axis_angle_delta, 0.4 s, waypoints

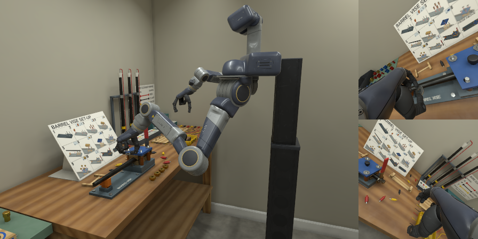R 442 -184 275, 0 -1 -100, 100 0 0, 69, tips 15 5 125, 24 89 126, 6 89 126, -10 40 66, -21 39 59. L 538 269 136, 0 1 -100, -96 -28 -1, 11, tips 18 -28 107, 18 -64 108, 7 -45 63, -10 -43 56, -22 -42 51. Base. Camera -58 1120 501, 37 -91 -20, -93 -37 -2

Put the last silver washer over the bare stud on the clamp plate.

right position: 0.0 0.0 0.0; thumb: 0.0 0.0 0.0; index: 0.0 0.0 0.0; middle: 0.0 0.0 0.0; ring: 0.0 0.0 0.0; little: 0.0 0.0 0.0
left position: 0.4 -9.6 0.9; rotation: -0.12 0.24 -0.96 1.7; gripper: 0.0; thumb: 0.0 -0.2 -0.1; index: 0.1 0.5 -0.3; middle: 0.0 0.0 0.0; ring: 0.0 0.0 0.0; little: 0.0 0.0 0.0
base: 0.0 0.0 0.0
